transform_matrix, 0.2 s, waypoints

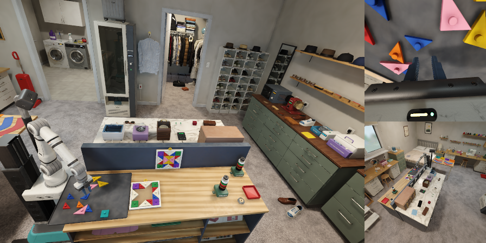R 372 -211 71, 14 -11 -98, 65 76 0, 26. Base. Camera 801 -1061 1255, 20 83 -53, 98 -16 13
matrix: -0.752 0.645 0.136 0.372 0.636 0.764 -0.110 -0.211 -0.174 0.004 -0.985 0.071; gripper: 0.026
base: 0.000 0.000 0.000

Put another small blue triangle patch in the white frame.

matrix: -0.733 0.665 0.143 0.349 0.652 0.747 -0.129 -0.214 -0.193 -0.001 -0.981 0.049
